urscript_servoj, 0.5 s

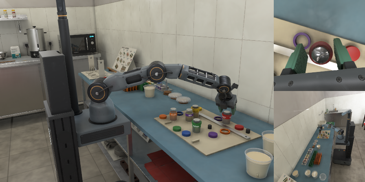R joints 31 66 43 28 58 110, 680 -289 885, 43 20 -88, 44 -90 1, 54. Torso joints 466. Base. Camera -267 -1172 1390, 40 87 -30, 90 -43 -4
servoj([0.5455, 1.1546, 0.7426, 0.4872, 1.0112, 1.9255])
rq_move(108)
set_torso([0.466])
set_base([0.000, 0.000, 0.0000])

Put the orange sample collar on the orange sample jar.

servoj([0.6205, 0.9773, 1.0317, 0.4898, 0.8442, 2.0161])
